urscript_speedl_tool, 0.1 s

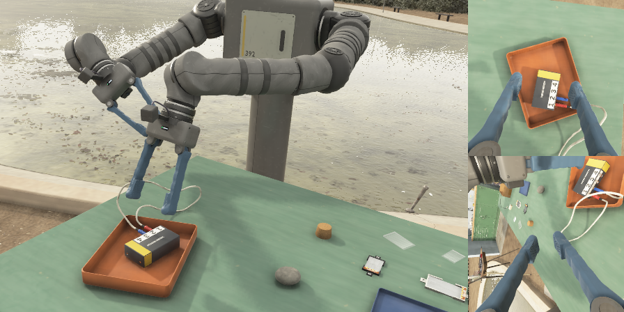R -173 317 915, 71 55 -43, -67 73 -17, 26. L -138 397 708, -25 90 -37, -81 2 59, 82. Camera 533, 2 39 92, 100 -6 0

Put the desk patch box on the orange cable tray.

speedl(in_tool([0.000, 0.000, 0.000, 0.00, 0.00, 0.00]), a=5) # right
rq_move(202) # right
speedl(in_tool([0.002, 0.004, -0.002, 0.00, 0.00, 0.00]), a=5) # left
rq_move(86) # left
